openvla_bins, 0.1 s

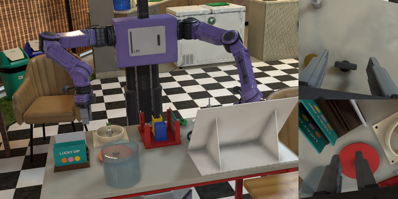R -265 86 1457, 5 94 33, 17 -33 93, 26. L 432 90 1675, -7 52 85, 98 -12 16, 67. Base. Camera 770, -5 -93 -36

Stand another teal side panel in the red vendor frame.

112 135 122 127 116 124 70 128 128 128 128 128 128 181 128 128 128
